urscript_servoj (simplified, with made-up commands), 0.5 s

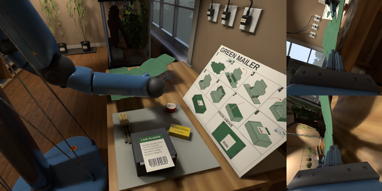R joints 22 10 69 65 -90 143, 514 -176 850, 26 87 -41, 30 -48 -82, 2. L joints 1 -20 62 139 -59 -55, 361 95 782, 84 -55 4, -6 -16 -99, 3. Torso joints 725. Base. Camera 180 -774 1239, 40 72 -56, 86 -50 -3
right: servoj([0.3906, 0.1775, 1.2040, 1.1341, -1.5786, 2.4911])
right: rq_move(249)
left: servoj([0.0168, -0.3497, 1.0785, 2.4243, -1.0212, -0.9546])
left: rq_move(248)
set_torso([0.725])
set_base([0.000, 0.000, 0.0000])

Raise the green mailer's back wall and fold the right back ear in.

right: servoj([0.4111, 0.0723, 1.3184, 1.2212, -1.5427, 1.8158])
right: rq_move(255)
left: servoj([0.0147, -0.3471, 1.0740, 2.4304, -1.0267, -0.9516])
left: rq_move(255)
set_base([0.000, 0.000, 0.0001])
